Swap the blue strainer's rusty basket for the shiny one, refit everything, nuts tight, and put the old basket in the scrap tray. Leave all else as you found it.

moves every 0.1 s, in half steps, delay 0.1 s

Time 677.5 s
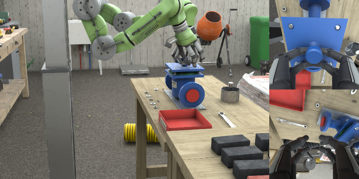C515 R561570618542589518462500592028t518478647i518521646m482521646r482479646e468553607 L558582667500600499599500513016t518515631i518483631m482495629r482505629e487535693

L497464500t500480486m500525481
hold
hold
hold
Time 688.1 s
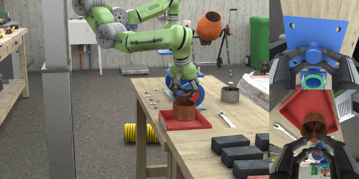C515 R547598579517589542407500538016t518485647i518517646m482506643r482494643e476543600 L550575730500600500599500513016t517514632i518483632m482495630r482505629e477531711

R494532499t500511496i500484494m500494497r500507497
R496514498t500504498i500494498m500498499r500502499
Rt500499500i500501500m500501500r500499500
R497498500t500499500i500501500m500501500
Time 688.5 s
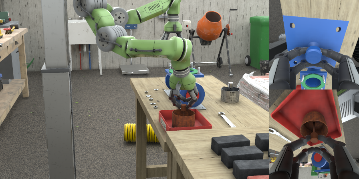C515 R547604579517589542407500538018t518484647i518517647m482506643r482494643e476544600 L550575730500600500599500513016t517514632i518483632m482495630r482505629e477531711

Rt500498500i500502500m500502500r500498500
Rt500498500i500502500m500502500r500498500
Rt500495500i500505500m500507501r500492501
Rt500494499i500506499m500512502r500488502
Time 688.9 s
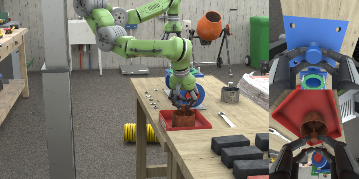C515 R547604579517589542407500538023t518481647i518520647m482509643r482491643e475544600 L550575730500600500599500513016t517514632i518483632m482495630r482505629e477531711

R496498498i500503500m500512503r500488503
Rm500509503r500491503
Rm500506501
Rm500503501r500497501
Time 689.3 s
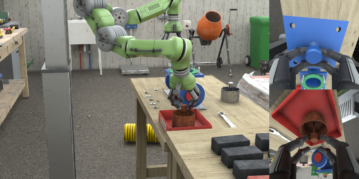C515 R546604579517589542407500538032t518476646i518524647m482521646r482479646e475544600 L550575730500600500599500513016t517514632i518483632m482495630r482505629e477531711

Rm500502500r500498500
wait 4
R497500500
hold
hold
